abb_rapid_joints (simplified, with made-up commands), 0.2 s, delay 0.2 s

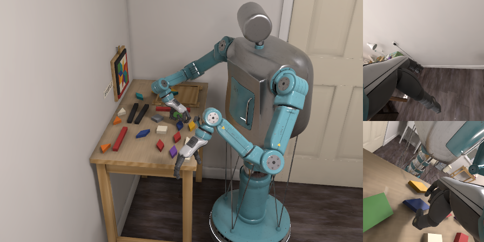R joints 27 48 -30 105 88 -99 -92, 332 -257 27, 0 0 -100, -62 79 0, 27, tips 16 18 106, 16 75 108, 6 44 74. L joints 37 26 -23 119 12 -107 44, 507 242 149, 0 0 -100, -95 -31 0, 96, tips 15 12 123, 21 -106 124, 4 -106 125. Torso joints 306. Base. Camera 966 1262 1052, -33 -78 -53, -92 39 0
T_ROB_R: MoveAbsJ [26.6,47.9,-30.1,105.0,88.0,-98.9,-91.8], v10, fine, tool0;
T_ROB_R: g_MoveTo 26.6;
T_ROB_R: Set_thumb [16.1,18.1,106.3];
T_ROB_R: Set_index [16.2,75.5,107.7];
T_ROB_R: Set_middle [6.2,43.9,73.8];
T_ROB_L: MoveAbsJ [37.1,26.2,-23.1,119.1,12.5,-107.2,44.3], v10, fine, tool0;
T_ROB_L: g_MoveTo 96.0;
T_ROB_L: Set_thumb [15.2,12.0,123.1];
T_ROB_L: Set_index [21.2,-105.6,124.2];
T_ROB_L: Set_middle [4.1,-106.2,125.3];
Set_torso [305.8];
Set_base [0.0,0.0,0.0];

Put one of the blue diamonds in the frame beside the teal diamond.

T_ROB_R: MoveAbsJ [26.1,47.5,-30.6,103.7,87.1,-98.0,-93.1], v40, fine, tool0;
T_ROB_R: g_MoveTo 23.3;
T_ROB_R: Set_thumb [16.1,20.1,106.3];
T_ROB_R: Set_index [16.2,72.5,106.7];
T_ROB_R: Set_middle [6.3,43.9,73.9];
